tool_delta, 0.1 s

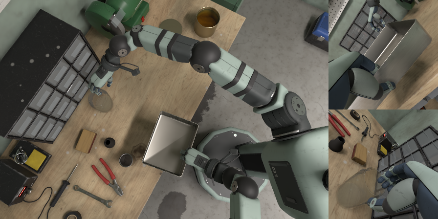R -216 826 256, -13 99 -11, -73 -17 -67, 32, tips 12 17 104, 18 62 105, 3 62 106, -10 62 102. L 97 844 17, -29 94 15, 83 33 -44, 0, tips 13 -30 104, 17 -40 105, 4 -40 103, -10 -38 102. Camera 965, 2 98 21, 100 -2 0

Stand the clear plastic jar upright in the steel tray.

R507498524501500501501t500500500i500501500m500499500r500500500 L500499499497501500500t503475488i499516492m500505497r500504498
